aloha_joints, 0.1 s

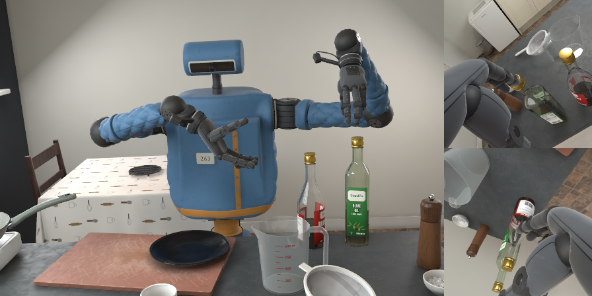R joints 99 19 -75 81 -71 51 -12, 594 106 1194, 27 96 8, -11 12 -99, 96, tips 17 -13 122, 29 106 123, 6 107 125, -18 107 121. L joints 93 61 -34 105 77 -113 32, 473 386 1233, 0 0 -100, -100 0 0, 96, tips 17 13 122, 29 -106 123, 6 -107 125, -13 -40 67. Torso joints 332. Camera 1842 123 1484, -97 -6 -23, -5 100 -6
[1.631, 1.067, -0.595, 1.839, 1.337, -1.973, 0.567, 1.00, 0.017, 0.013, 0.122, 0.029, -0.106, 0.123, 0.006, -0.107, 0.125, -0.013, -0.040, 0.067, 1.734, 0.327, -1.301, 1.409, -1.234, 0.893, -0.212, 1.00, 0.017, -0.013, 0.122, 0.029, 0.106, 0.123, 0.006, 0.107, 0.125, -0.018, 0.107, 0.121, 0.332]

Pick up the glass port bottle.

[1.632, 1.067, -0.595, 1.839, 1.337, -1.973, 0.567, 1.00, 0.017, 0.013, 0.122, 0.029, -0.106, 0.123, 0.006, -0.107, 0.125, -0.013, -0.040, 0.066, 1.685, 0.317, -1.315, 1.421, -1.150, 0.768, 0.073, 1.00, 0.017, -0.013, 0.122, 0.029, 0.106, 0.124, 0.006, 0.107, 0.125, -0.018, 0.107, 0.121, 0.332]
